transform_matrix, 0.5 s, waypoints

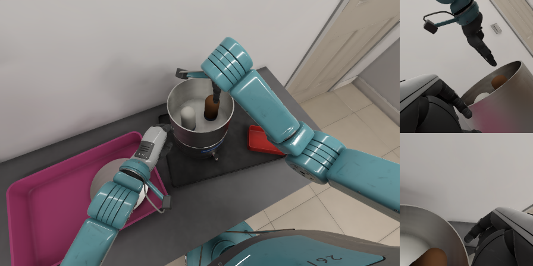R 536 -66 288, 2 0 -100, 79 -62 2, 39, tips 15 10 124, 16 84 125, 6 44 74. L 451 112 243, 41 -40 -82, -73 39 -56, 12, tips 15 -27 125, 15 -66 125, 6 -44 74. Base. Camera 227 112 707, 41 -16 -90, -32 -95 2
right matrix: 0.617 0.787 0.024 0.536 0.787 -0.617 0.001 -0.066 0.015 0.018 -1.000 0.288; gripper: 0.039; thumb: 0.015 0.010 0.124; index: 0.016 0.084 0.125; middle: 0.006 0.044 0.074
left matrix: -0.544 -0.732 0.411 0.451 -0.828 0.389 -0.403 0.112 0.135 -0.559 -0.818 0.243; gripper: 0.012; thumb: 0.015 -0.027 0.125; index: 0.015 -0.066 0.125; middle: 0.006 -0.044 0.074
base: 0.000 0.000 0.000

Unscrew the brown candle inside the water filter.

right matrix: 0.597 0.802 -0.001 0.544 0.802 -0.597 0.003 -0.052 0.002 -0.003 -1.000 0.285; thumb: 0.015 0.009 0.124; middle: 0.006 0.044 0.075
left matrix: -0.661 -0.593 0.459 0.456 -0.751 0.522 -0.405 0.063 0.000 -0.613 -0.790 0.276; index: 0.016 -0.066 0.126; middle: 0.006 -0.043 0.074
